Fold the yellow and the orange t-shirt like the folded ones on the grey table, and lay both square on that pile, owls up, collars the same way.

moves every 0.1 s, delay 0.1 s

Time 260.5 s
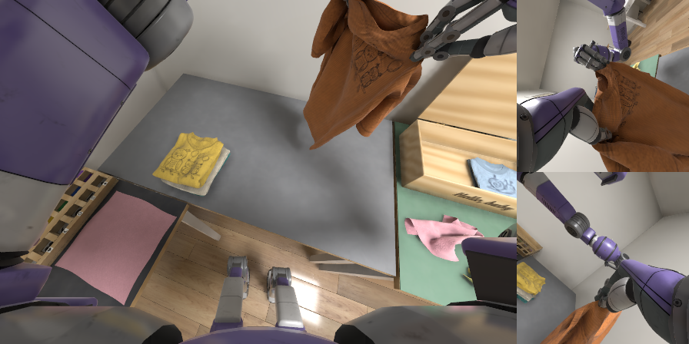C562 R559532313465577553425443533000t512546623i522550626m503548625r487547622e608571247 L547532358557576533435517574000t516464625i521449626m503451625r488453621e469516304 E500562

B507502472
B512503456
B516503442
B518504432
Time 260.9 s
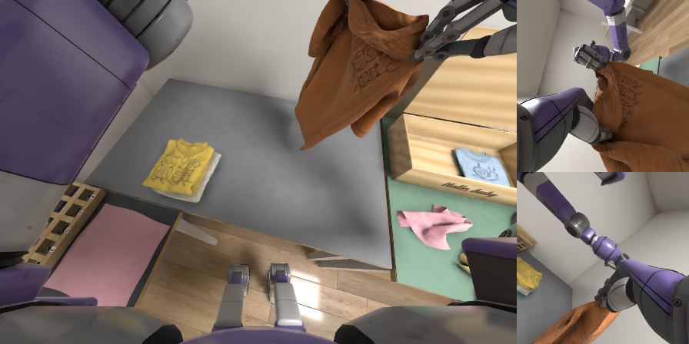C562 R559532313465577553425443533000t513547623i522551626m503548625r487547622e608571247 L547532358557576533435517574000t516463625i521449626m503451625r488453621e469516304 E500562

B520504426
L500500500 B520504426
B520503426
B517503433
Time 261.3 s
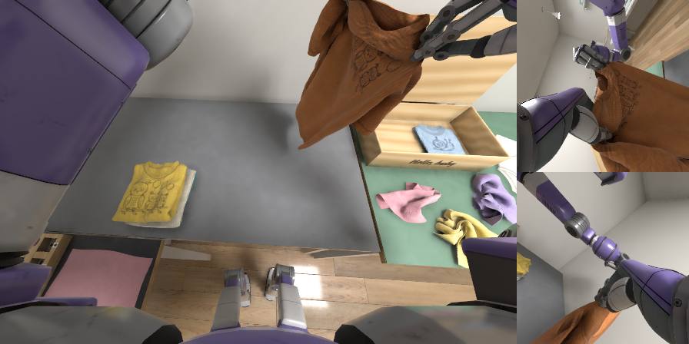C562 R559532313465577553425443533000t513547623i522551626m503548625r487547622e607571249 L547532358557576532435517574000t516463625i521449626m503451625r488453621e467516302 E500562

B515503444
B511503457
B507502472
hold
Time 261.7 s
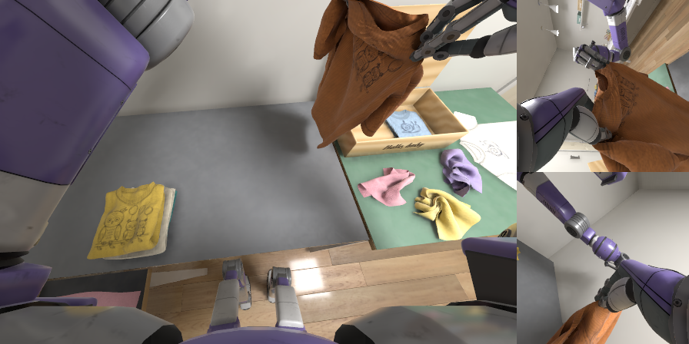C562 R559532313464577553425443533000t513547623i522551626m503548625r487547622e608571248 L547532358557576532435517574000t516463625i521449626m503451625r488453621e468516303 E500562

hold
hold
hold
hold
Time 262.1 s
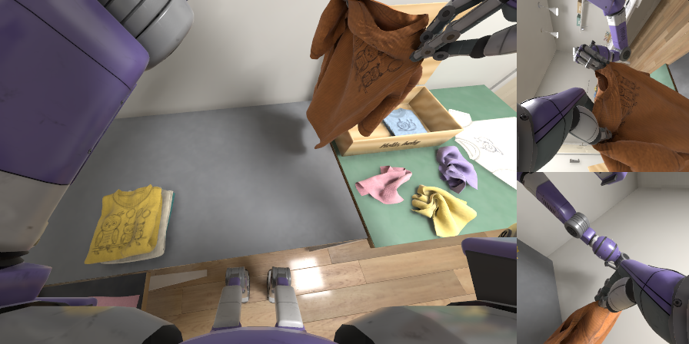C562 R559532313464577553425443533000t513547623i522551626m503548625r487547622e608571247 L547532358557576533435517574000t516463625i521449626m503451625r488453621e469516304 E500562

hold
hold
hold
hold
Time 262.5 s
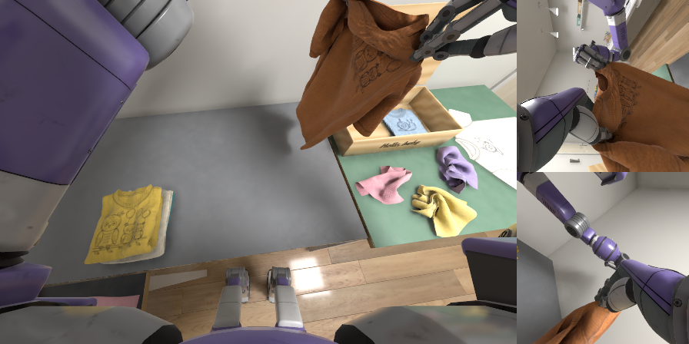C562 R559532313465577553425443533000t513547623i522551626m503548625r487547622e608571247 L547532358557576533435517574000t516463625i521449626m503451625r488453621e469516304 E500562

hold
hold
hold
hold
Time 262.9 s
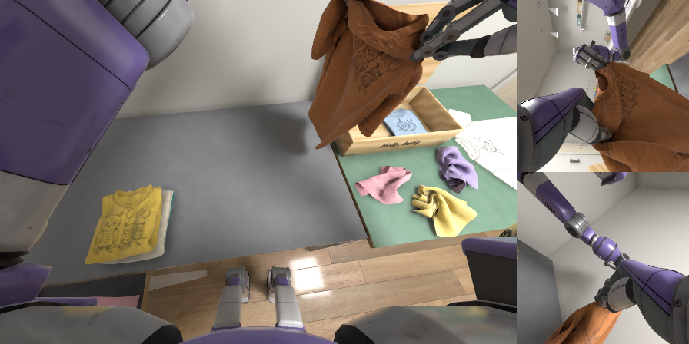C562 R559532313465577553425443533000t513547623i522551626m503548625r487547622e608571247 L547532358557576533435517574000t516463625i521449626m503451625r488453621e469516304 E500562

hold
hold
hold
hold
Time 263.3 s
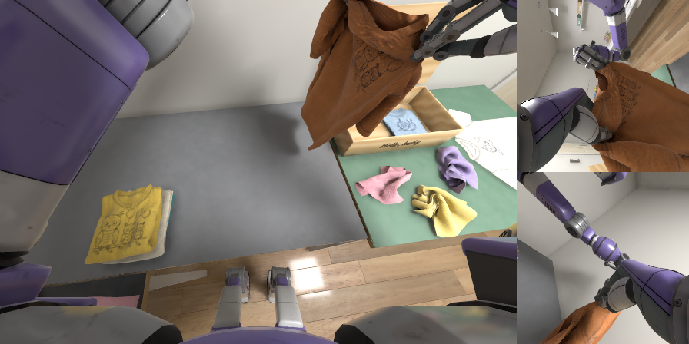C562 R559532313465577553425443533000t513547623i522551626m503548625r487547622e608571247 L547532358557576533435517574000t516463625i521449626m503451625r488453621e469516304 E500562

hold
hold
hold
hold
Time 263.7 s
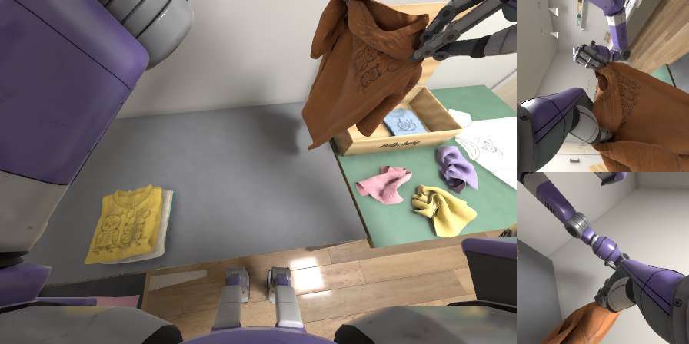C562 R559532313465577553425443533000t513547623i522551626m503548625r487547622e608571247 L547532358557576533435517574000t516463625i521449626m503451625r488453621e469516304 E500562

hold
hold
hold
hold
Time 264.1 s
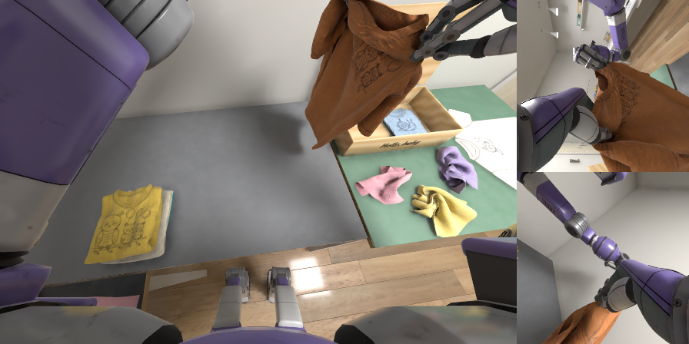C562 R559532313465577553425443533000t513547623i522551626m503548625r487547622e608571247 L547532358557576533435517574000t516463625i521449626m503451625r488453621e469516304 E500562

hold
hold
hold
hold
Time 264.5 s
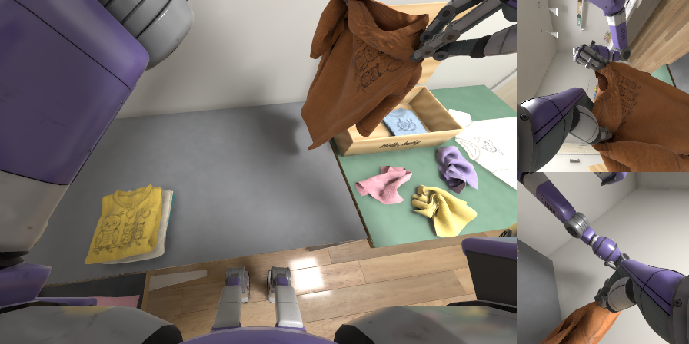C562 R559532313465577553425443533000t513547623i522551626m503548625r487547622e608571247 L547532358557576533435517574000t516463625i521449626m503451625r488453621e469516304 E500562

hold
hold
hold
hold
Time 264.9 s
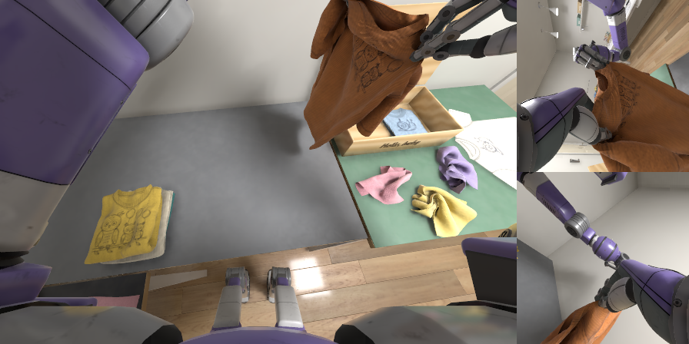C562 R559532313465577553425443533000t513547623i522551626m503548625r487547622e608571247 L547532358557576533435517574000t516463625i521449626m503451625r488453621e469516304 E500562

hold
hold
hold
hold
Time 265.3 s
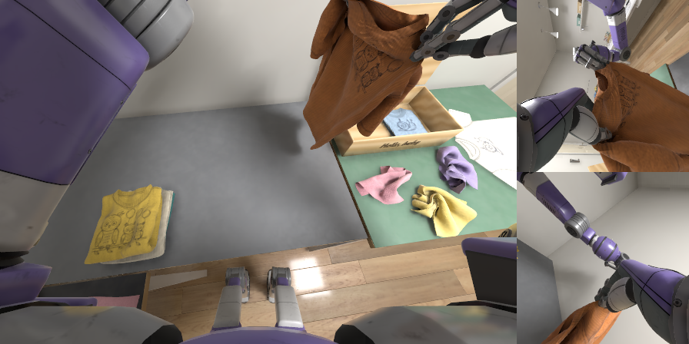C562 R559532313465577553425443533000t513547623i522551626m503548625r487547622e608571247 L547532358557576533435517574000t516463625i521449626m503451625r488453621e469516304 E500562

hold
hold
hold
hold
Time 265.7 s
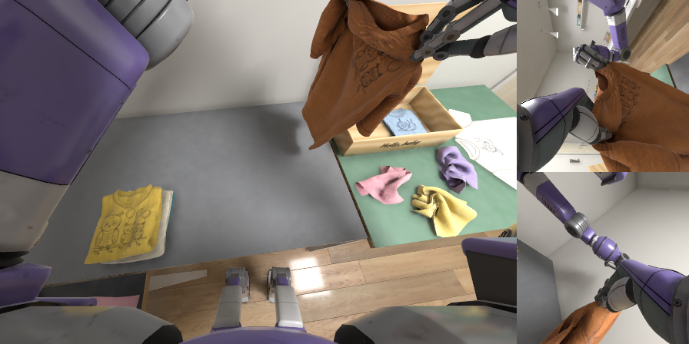C562 R559532313465577553425443533000t513547623i522551626m503548625r487547622e608571247 L547532358557576533435517574000t516463625i521449626m503451625r488453621e469516304 E500562

hold
hold
hold
hold
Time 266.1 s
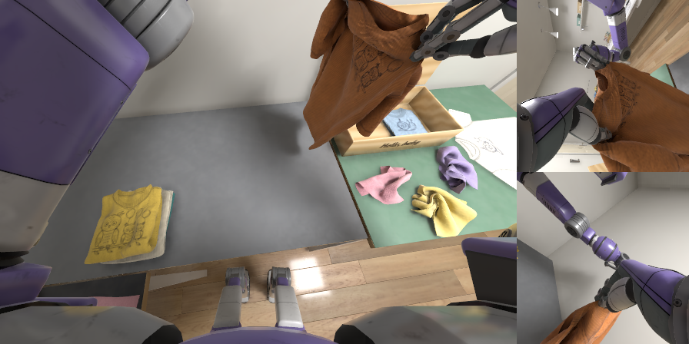C562 R559532313465577553425443533000t513547623i522551626m503548625r487547622e608571247 L547532358557576533435517574000t516463625i521449626m503451625r488453621e469516304 E500562

hold
hold
hold
hold
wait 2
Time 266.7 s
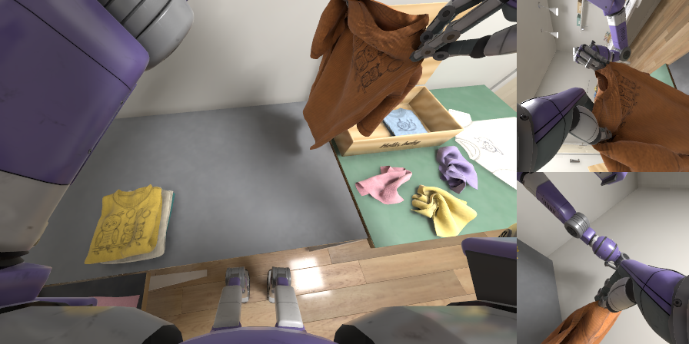C562 R559532313465577553425443533000t513547623i522551626m503548625r487547622e608571247 L547532358557576533435517574000t516463625i521449626m503451625r488453621e469516304 E500562

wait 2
R500501501498498499500 L503501501499498500500
R500501502496496498500 L505502502498497501500
R500502503494495496500 L507503503498495501500
R500503503493494496500 L507503504498494501500
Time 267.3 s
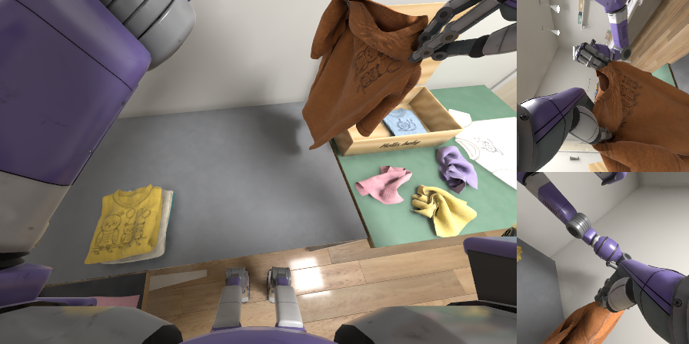C562 R559532313464579550423445533000t513547623i522551626m503548625r487547622e609569248 L548533359556576533433518572000t516463625i521449626m503451625r488453621e470516303 E500562

R500504503492493496500 L507505504497494501500e504496499
R500505503492492495500 L507505504497493502500
R500506504491491494500 L506506504497492502500
R500507504490491494500 L505507504496492502500
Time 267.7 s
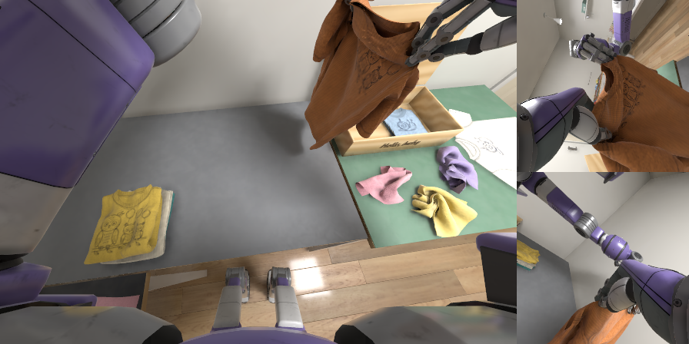C562 R559534314465586537417453530000t512547623i522550626m503548625r487547622e613563251 L551534360551579535426519565000t516463625i521449626m503451625r488453621e471514303 E500562

R499508504490491494500 L503509504496492502500e497500500
R499510504489490494500 L503510503496491502500e492499501
R499511504488489493500 L501511503496490502500e489501503
R499512504488489493500 L500513503496491502500e490504502
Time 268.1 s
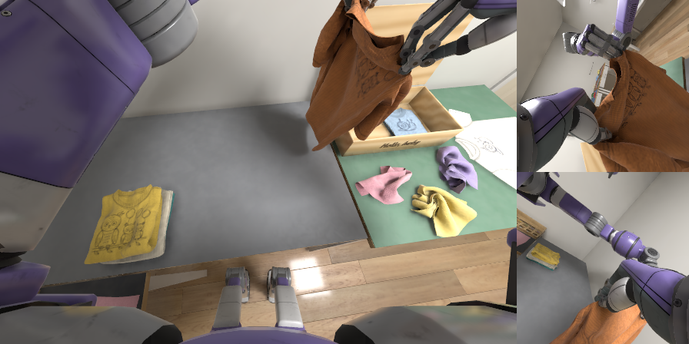C562 R559538315469593519409465524000t512547623i522550625m503548625r487547622e614555257 L552538362544582536418520554000t516463625i521449626m503451625r488453621e470515303 E500562

R497514503490491494500t507527485 L498515502496493501500e489506503
R494516502492492494500 L495516501497495500500
R488520500493493493500 L490519499
R483521500494494493500 L485521498499498499500
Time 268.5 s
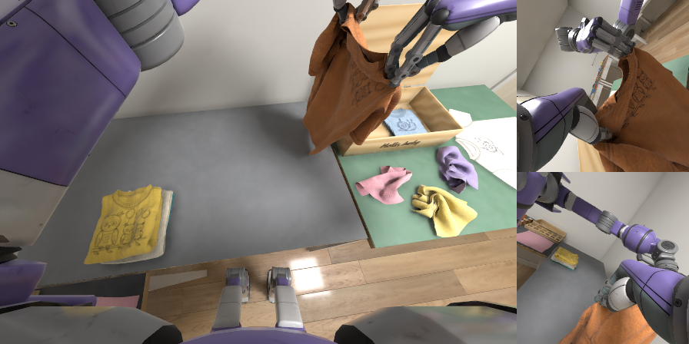C562 R558544316477597501404477516000t512550622i522549625m502550625r487547622e612552264 L551544363539585536413522544000t516463625i521449626m503451625r488453621e465517304 E500562

R479523499494494494500t507524487e491504511 L480524498498498499500
R477525499494494494500e494499509 L478525498
R478523499495494494500e493500509 L479523498498499499500m502510495
R479522498496494494500e490504511 L479523498
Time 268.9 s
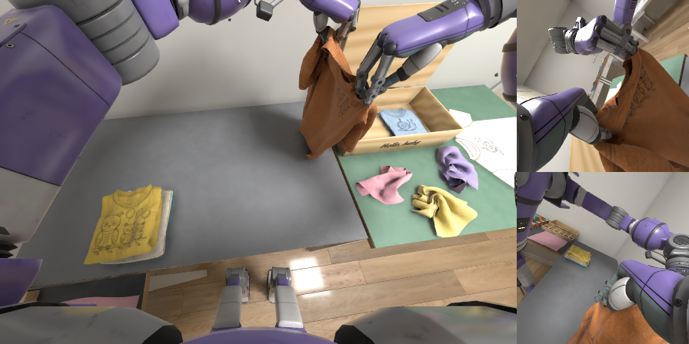C562 R551553315486599491401487508000t512553621i522549625m501551626r487547622e609553269 L544553362539585535412523541000t516463625i521449626m503452625r488453621e454523306 E500562

R478522498497495495500 L479522498499499500500
R479520498498497496500 L480520498499499500500t503463482
R480519497499497497500 L480519498499499499500
R480520497500497497500t506519489 L480520498
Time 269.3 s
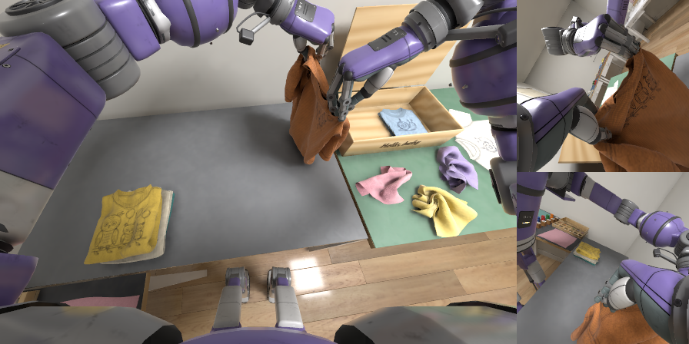C562 R542562314494599486400495502000t512555620i522548625m501551626r488547621e604555273 L536562361539586534411525539000t516463625i521449626m502453625r488453621e445529305 E500562

R480519498500497497500 L480519498
R480517498499498497500 L481517498
R480516497499497497500 L481517498500499499500
R481516497500497496500 L482516498
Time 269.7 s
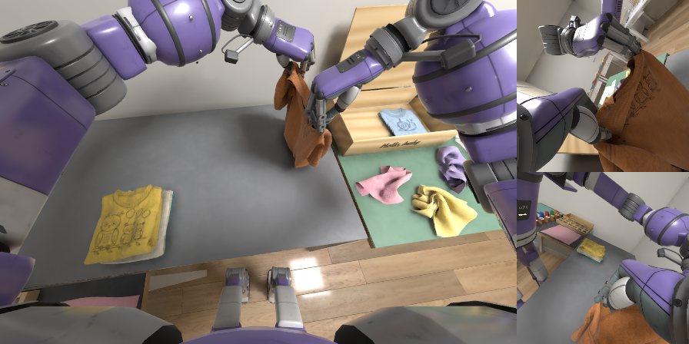C562 R534570313500599485400499498000t512555620i522548625m501551626r488547621e599559276 L527570360539585534411525539000t517463625i521449626m502453625r488453621e437534304 E500562

R481515498500498497500 L481515498
R482514498499498497500 L482513499499499500500
R483513498499498497500 L484513499
R484512498500498498500 L485513498
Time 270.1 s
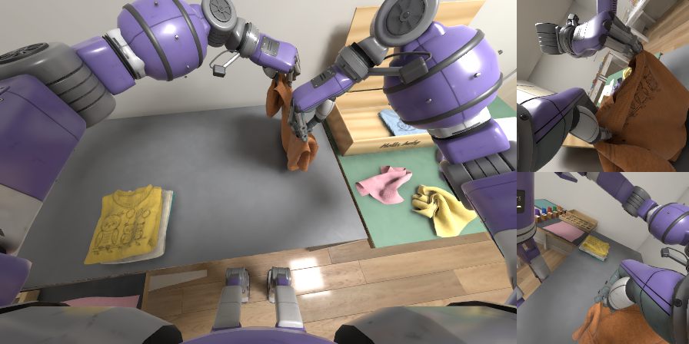C562 R526577312505599484400504494000t512555620i522548625m501551626r488547621e594562279 L520576359540585534411526538000t517463625i521449626m502453625r488453621e430539301 E500562

R485510498500498498500 L486511498500500499500
R487510498500498498500 L486509498
R488508498500498498500 L488508499
R490507499 L490507499
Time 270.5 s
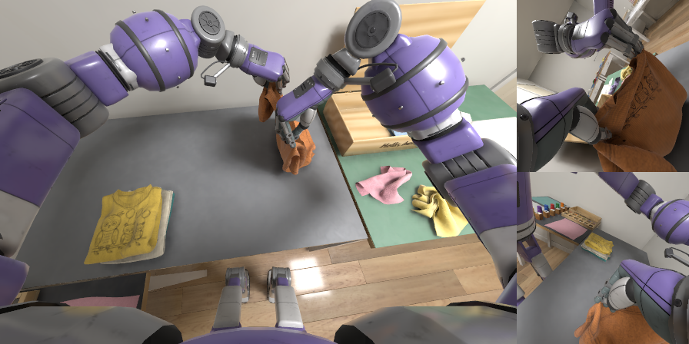C562 R520581312509598484401508491000t512555620i522548625m501551626r488547621e589564281 L514581358541585534411527537000t517463625i521449626m502453625r488453621e426542299 E500562

R494504499
L498501500
hold
hold
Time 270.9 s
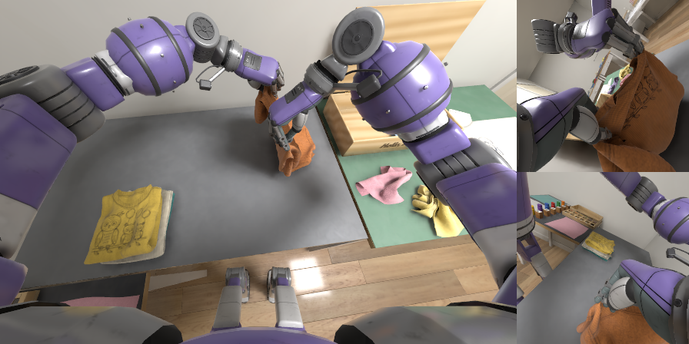C562 R518583311510598484401509491000t512555620i522548625m501551626r488547621e588565282 L511583358541585534411527537000t517463625i521449626m502453625r488453621e424543298 E500562

hold
hold
hold
hold
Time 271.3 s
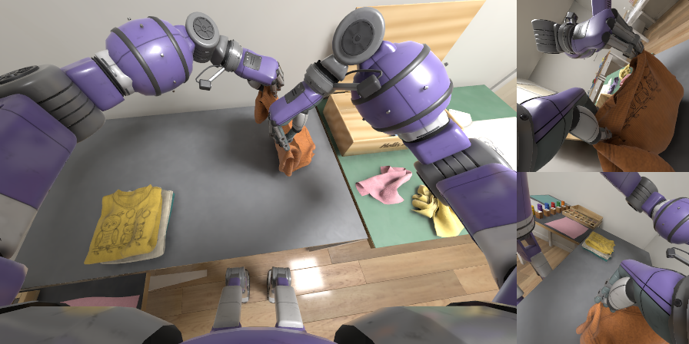C562 R518583311510598484401508491000t512555620i522548625m501551626r488547621e588565282 L511583358540585534411527537000t517463625i521449626m502453625r488453621e424543298 E500562

hold
hold
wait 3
R497503499 L497504499
R493506498499499499500 L493507498
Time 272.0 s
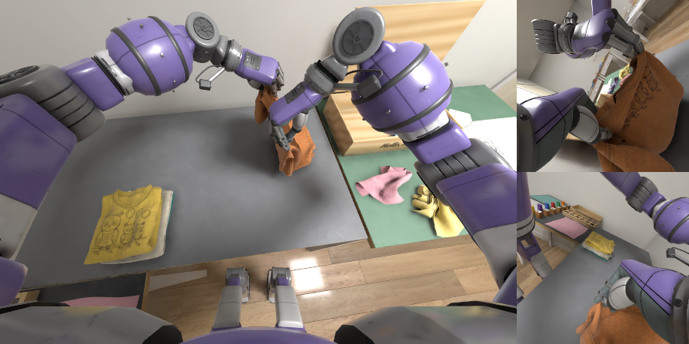C562 R518583311510598484401508491000t512555620i522548625m501551626r488547621e588565282 L511583358540585534411527537000t517463625i521449626m502453625r488453621e424543298 E500562

R490509497 L490509498e493502496
R489510497 L489510498e493502496
R488512497 L488512498
R487512497501499499500 L488513497
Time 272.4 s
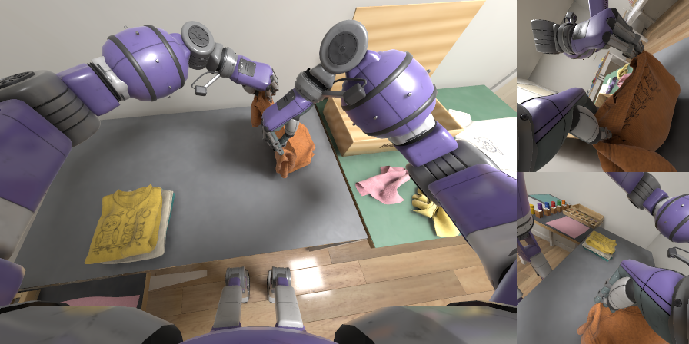C562 R514587310511598483401509490000t512555620i522548625m501551626r488547621e585566282 L507587357540585534411527537000t517463625i521449626m502453625r488453621e422545296 E500562

R486513497 L487512497
R485513496500499499500 L485513497
R486514497 L485514498
R485513497500499499500 L486513498
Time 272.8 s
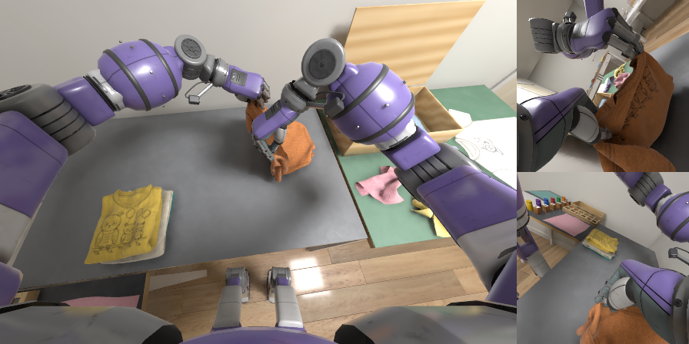C562 R508592309513598484401511489000t512555620i522548625m501551626r488547621e582569283 L502592356540585534411527537000t517463625i521449626m502453625r488453621e418548294 E500562

R485514498 L485514498
R485513498500499499500 L485512499
R486512501501498499500 L486513502
R486512506 L486512507
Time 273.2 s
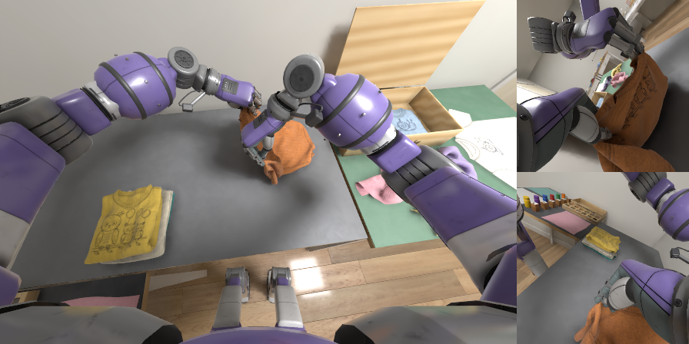C562 R502598308514598484402512487000t512555620i522548625m501551626r488547621e577571283 L496598355541585534411528537000t517463625i521449626m502453625r488453621e415551291 E500562

R486511515501499500500 L486511515
R485511521501499500500 L485510522e515500508
R485510525502498500500 L485510526
R484510525 L484511527
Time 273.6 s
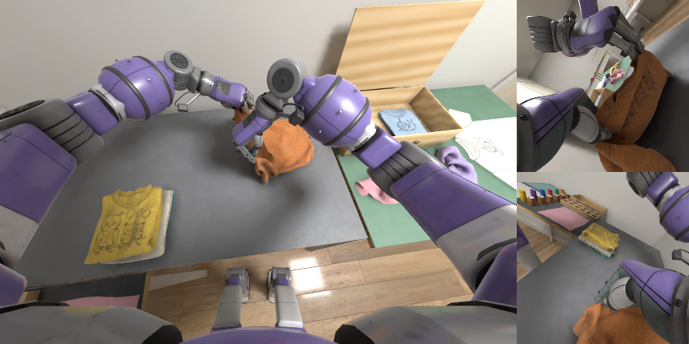C562 R496602315515598486402513485000t512555620i522548625m501551626r488547621e570572286 L490602361541585534411528537000t517463625i521449626m502453625r488453621e418552292 E500562

R484510521502499500500 L485512520
R484512513502499499500 L485511513500499500500
R484513504502498499500 L484513505499498500500
R482514497502498499500 L482515499498497500500
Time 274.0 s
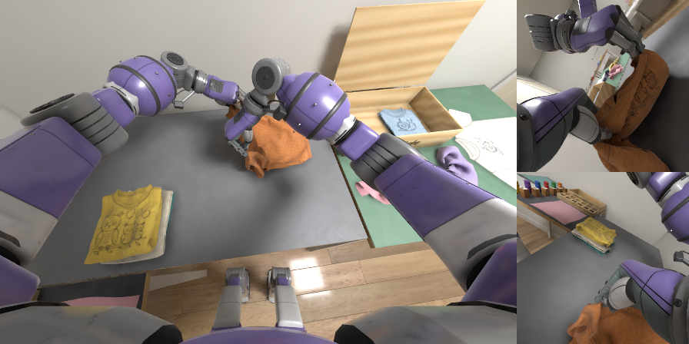C562 R490607322516598488402514484000t512555620i522548625m501551626r488547621e562570289 L483607369541585534411528537000t517463625i521449626m502453625r488453621e428553296 E500562

R481516493 L481516494497496500500
R481516491501499499500 L481516491497496500500
R480517489502498499500 L481517490498496500500
R480517488 L480517490498496500500
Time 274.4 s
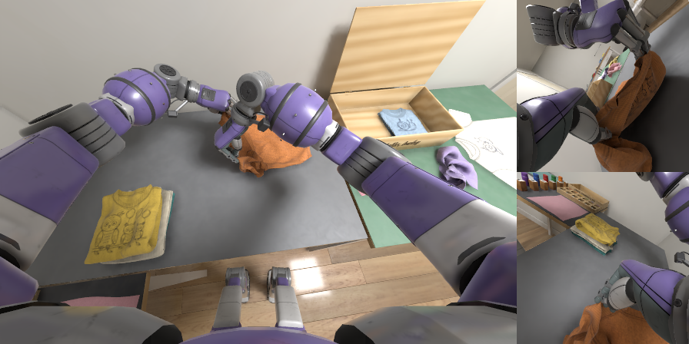C562 R482613320518598491403516482000t512555620i522548625m501551626r488547621e556572289 L476614366539586532410530531000t517463625i521449626m502453625r488453621e425556294 E500562

R481516488502499500500 L481516489498496500500
R482515489502499499500 L482515489497497500500
R483514489 L483514490497497500500e489503492
R483514489501499499500 L484514490497497500500e489502492
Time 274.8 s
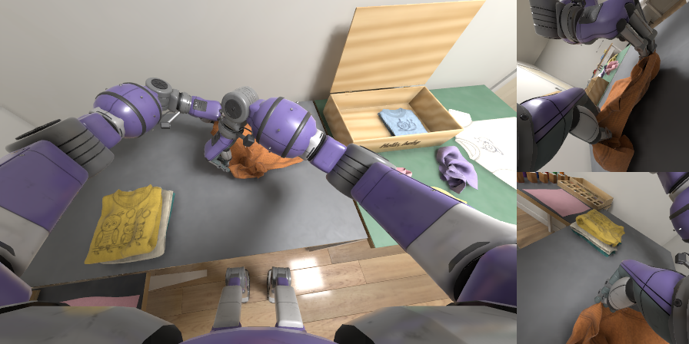C562 R474620315519598494404518481000t512555620i522548625m501551626r488547621e550575287 L468620362538587532408531525000t517463625i521449626m502453625r488453621e419559289 E500562

R485513489 L486512490497497500500
R486512489501499500500 L486512489497497501500
R487511489501499500500 L487511490497497501500
R487511489501499499500 L487511490498497501500
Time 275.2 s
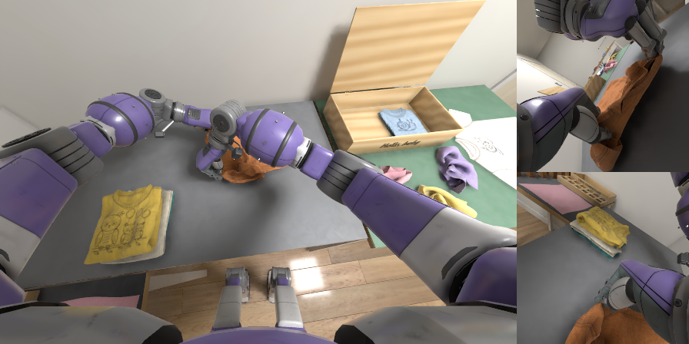C562 R468625311520598495404519480000t512555620i522548625m502551626r488547621e545577285 L462625357536589530407531520000t517463625i521449626m502454625r488453621e415561286 E500562

R488510489501499499500 L489509491498497500500
R490509491 L489509491498498500500
R490508491501500500500 L490508491498498500500
R491507491501500500500 L491507492498498500500
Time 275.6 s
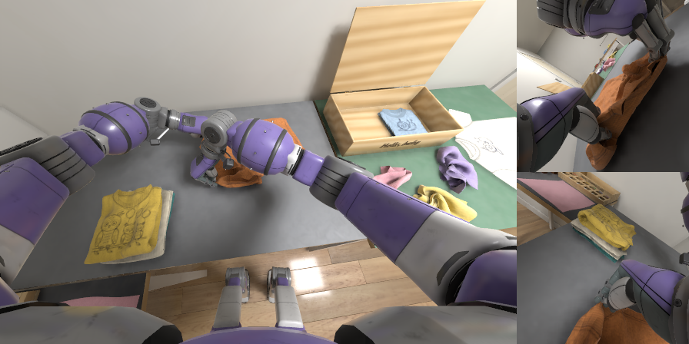C562 R463629307521598496404520479000t512555620i522548625m502551626r488547621e542578283 L457629353534590528406531515000t517463625i521449626m502454625r488453621e411562282 E500562

R492506492501499500500e496499499 L493506493498498500500
R494506493e497497502 L494506494
R496503497
hold
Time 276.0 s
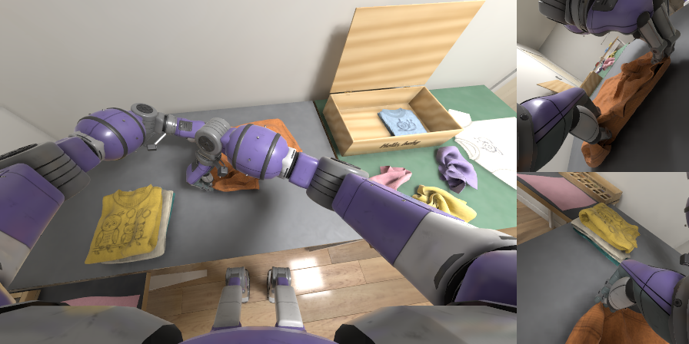C562 R460632304522598498404521479000t512555620i522548625m502551626r488547621e540579283 L454632350534590527406531513000t517463625i521449626m502454625r488453621e409563280 E500562

R500499500500500500500
hold
hold
hold
Rt506518490i497482491 L499500500499500501500i497522489
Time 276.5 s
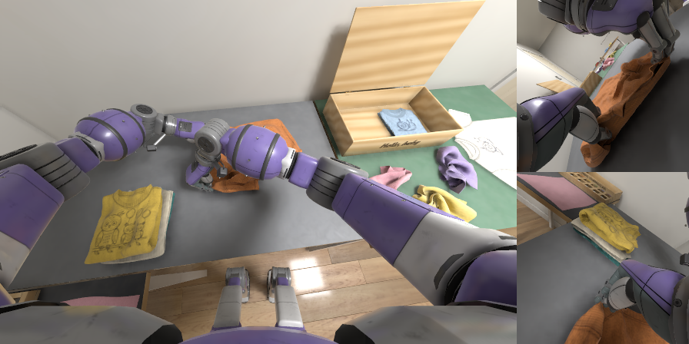C562 R460632304522598498404521479000t512555620i522548625m502551626r488547621e539578283 L454632350534590527406531513000t517463625i521449626m503454625r488453621e409563279 E500562

R499500499500500501500t505506496i498492496m502495496r499507501 L499499500498499502500t501476489i499511495m501500498r499492502
Rt504482503i500511501m502512499r499520502 L499499500498499502500t499501497i500491500m501483501r498482502
R499500500500501502500t503468505i501525501m501520500r498530502 L499499500498500502500t497520500i500477500m500476502r499476501
R499500500t502460506i500529501m501519500r501522499 Lt498524500i499477499m501478501r500476500
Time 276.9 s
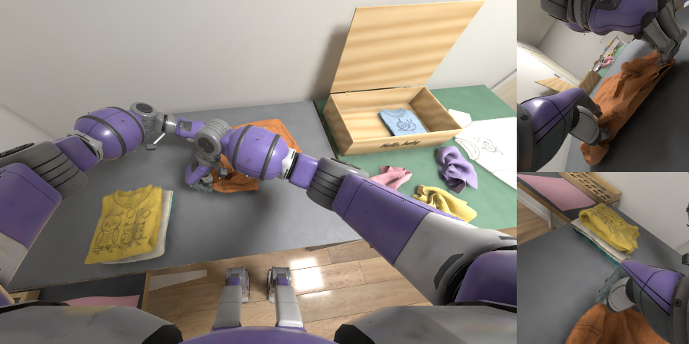C562 R460632303521598498404520479000t512555617i521547623m502557625r486561623e540579283 L453632350531591525405529511003t517462623i522443626m503443625r486440623e408563279 E500562

R499500500501501502500t502454507m501513499r502510498 L500499501498500501500i499483499m501486500r502487499
Rt504471502i499518500m502510499r501503498 L500499500498500502500t500507499i499494499m501492499
R500499500t502494500i499505500m501505500 L499499500498500502500t500501500i500499500r501499499
R500499500500500501500t501503500i499500500 L499500500498500502500
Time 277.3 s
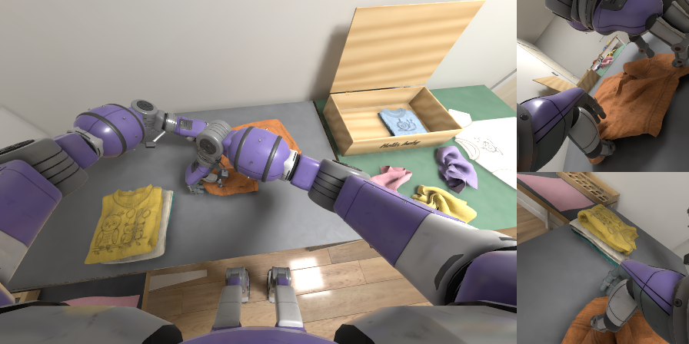C562 R459632303518598498404518480051t515511624i521579625m504577625r487577621e541579282 L453632350529593523404528511045t515484624i521423625m504424625r488423622e409562280 E500562

R499499500500501502500t500505500i500498500 L499500500498500502500
R499500500501501502500m500499500 L500499500498500502500
R499500500501501502500 L499499500498500501500
Ri500499500 L499499500498500501500
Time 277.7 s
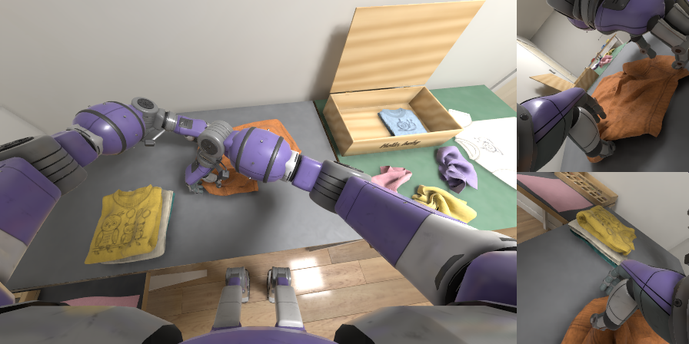C562 R459632303516599499403516481046t515516624i521577625m504577625r487578621e541580282 L453631350527594520404525510045t515483624i521423625m504423625r488423622e409561281 E500562

R499500500500500501500 L499499500498500501500
R499499500500500501500 L500499500499500501500
R500500499 L500500500
hold
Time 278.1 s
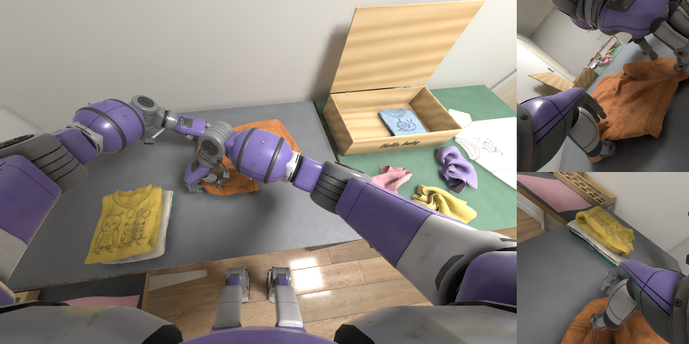C562 R459632303514599499403514482046t515516624i521577625m504577625r487578621e542580282 L453631350526595518403524509045t515483624i521423625m504423625r488423622e409560282 E500562

hold
R498498500500501501500 L496499500499499500500
R495495500 L493499499499499501500
R494493499501501502500 L490498499498499501500
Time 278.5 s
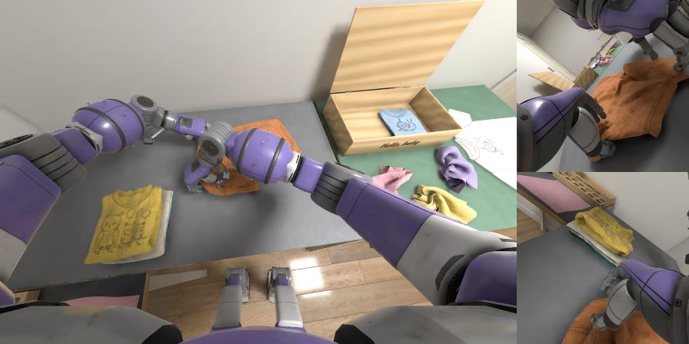C562 R458631303513599499402513482045t515516624i521577625m504577625r487578621e542581281 L452631350525595518403524508045t515483624i521423625m504423625r488423622e409560282 E500562

R495491499501501502500 L488497499498499501500
R497490498501502503500 L487495499498499502500
R498488499501502503500 L488494499498499502500
R499486499501503503500 L488493499497498502500
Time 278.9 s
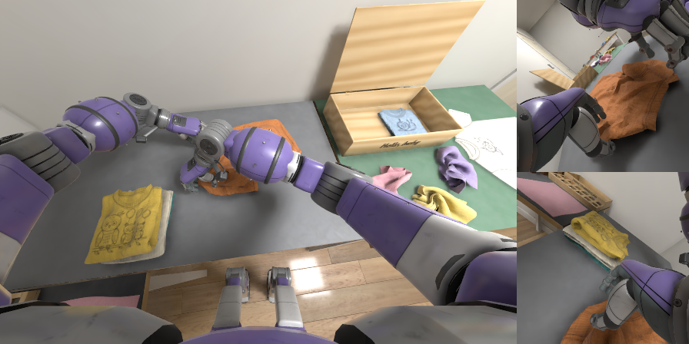C562 R456627303510599500402510485045t515516624i521577625m504577625r487578621e542581281 L447630349523596516403522507045t515483624i521423625m504423625r488423622e407559281 E500562

R501483499501504503500 L488492499497497502500
R508478498501507503500 L489489498497495502500e487489496
R516474498500509503500 L491487497497494502500e484487493
R528468499500511503500 L491483497498492502500e481487490
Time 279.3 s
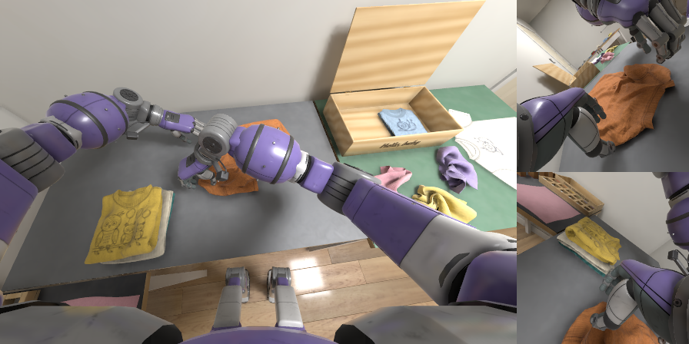C562 R458620302506600501400506492045t515516624i521577625m504577625r487578621e546581281 L442626349520597513402520500045t515483624i521423625m504423625r488423622e404556280 E500562

R537465499500512503500 L491480497498492502500e481486488
R544466499500512502500 L492477497498492502500e482484489
R548470500499512502500 L493477497497492502500
R551476503499513502500 L494478497497491502500
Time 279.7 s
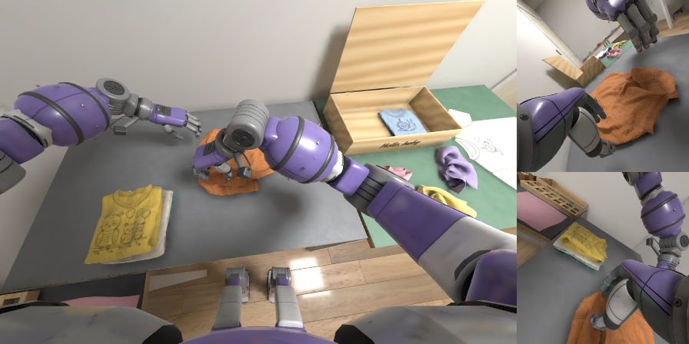C562 R473605302502600501400502509045t515516624i521577625m504577625r487578621e561581280 L438617347515598512402516488045t515483624i521423625m504423625r488423622e396550276 E500562

R549483505500514502500 L494480497497491502500
R549487506500515502500 L495482496497490501500
R547490506501515502500 L495484496498490500500
R548491507501515501500 L496486497498490500500
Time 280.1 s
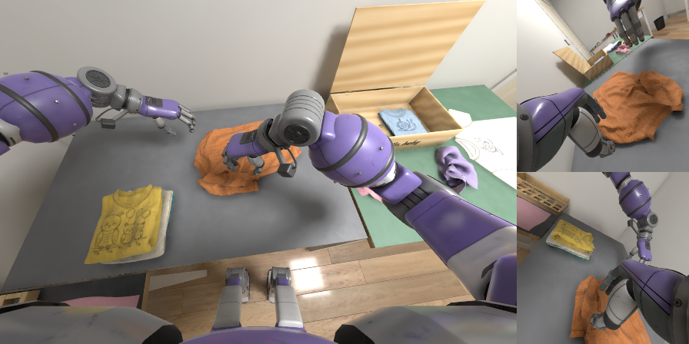C562 R494598304498600501404498529045t515516624i521577625m504577625r487578621e579579274 L436609346512599509404514474045t515483624i521423625m504423625r488423622e391544271 E500562

R550492508501515501500 L496487497498489501500
R550494509500514501500 L497488497498489500500
R550495509500514501500 L496488497498490500500
R549495509501513501500 L497490497498491501500
